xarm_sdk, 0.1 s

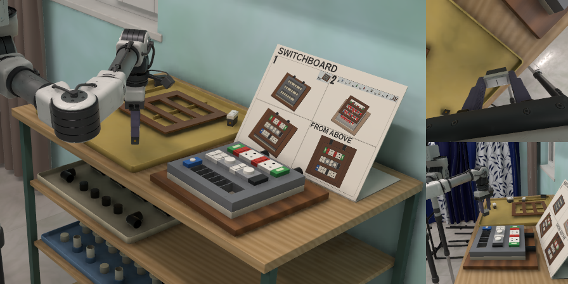R 529 -176 98, 1 0 -100, -68 -74 0, 43. Base. Camera -545 -1455 818, 66 62 -41, 70 -71 5
arm.set_servo_cartesian([529.2, -176.1, 97.5, -179.9, -0.4, -42.6])
arm.set_gripper_position(333)
base.move(0.0, 0.0, 0.0)

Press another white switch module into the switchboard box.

arm.set_servo_cartesian([529.7, -192.2, 121.5, -179.6, 0.0, -47.6])
arm.set_gripper_position(260)
base.move(0.1, 0.0, 0.0)
